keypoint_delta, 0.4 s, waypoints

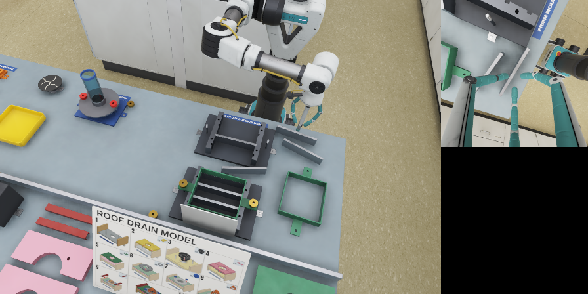R 357 928 750, 0 100 0, 40 0 91, 33, tips 0 -23 200, 20 11 200, -19 11 200. Base. Camera 1861, 4 83 56, 100 -5 0

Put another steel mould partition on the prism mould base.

R501554497499501496503500504t500499500i500500500m500500500 B500500500
